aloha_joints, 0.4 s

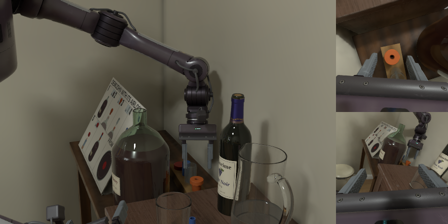R joints 5 50 -29 76 -71 52 145, 364 -184 207, 7 100 -7, 91 -3 41, 110. L joints 64 32 -85 42 -64 13 -172, 578 259 118, 1 -35 -94, -100 -2 0, 61. Torso joints 819. Base. Camera 538 -971 697, -4 95 -32, 100 4 0
[1.111, 0.562, -1.489, 0.727, -1.111, 0.222, -3.000, 0.55, 0.086, 0.877, -0.508, 1.326, -1.231, 0.912, 2.528, 1.00, 0.819, 0.000, 0.000, 0.000]

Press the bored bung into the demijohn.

[1.097, 0.500, -1.530, 0.625, -1.079, 0.257, -3.024, 0.55, 0.087, 0.877, -0.509, 1.324, -1.231, 0.912, 2.528, 1.00, 0.819, 0.000, 0.000, 0.000]
